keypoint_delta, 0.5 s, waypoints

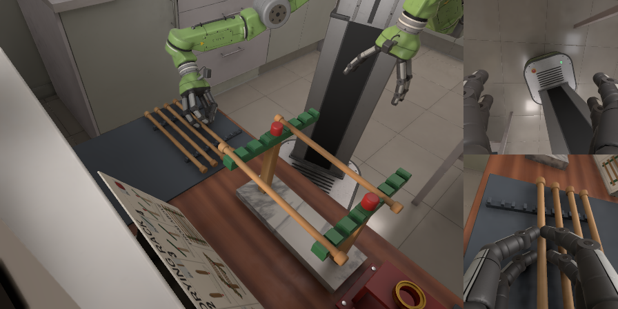R -48 613 724, 34 62 -70, -72 -30 -62, 0, tips 18 -7 145, 18 7 145, -18 13 146, -18 -11 147. L 401 439 704, -14 99 1, -67 -10 74, 126, tips 18 74 147, 18 -74 147, -18 -74 147, -18 74 147. Base. Camera 652, 4 72 69, 100 -5 0

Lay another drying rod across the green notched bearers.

R504420491498501499498501499t500501499i500497499m500494498r500506498 L500500500501500500501500500 B500500500
